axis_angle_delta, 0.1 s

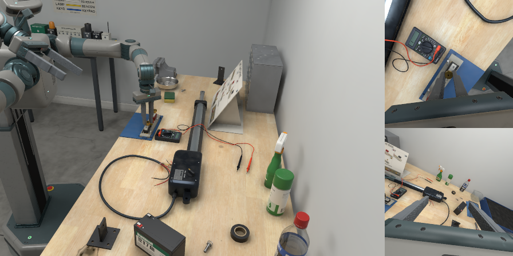R 360 -492 1360, 83 -24 -50, -12 -96 27, 128. L 591 -115 965, 0 0 -100, -89 -45 0, 24. Base. Camera 620 -1434 1721, 13 85 -51, 99 -12 6

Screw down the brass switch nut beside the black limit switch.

right position: 0.0 0.0 0.0; rotation: -0.80 -0.59 0.04 0.1
left position: 0.0 0.0 0.0; rotation: -0.32 -0.95 0.00 0.6; gripper: 3.9
base: 0.0 0.0 0.0
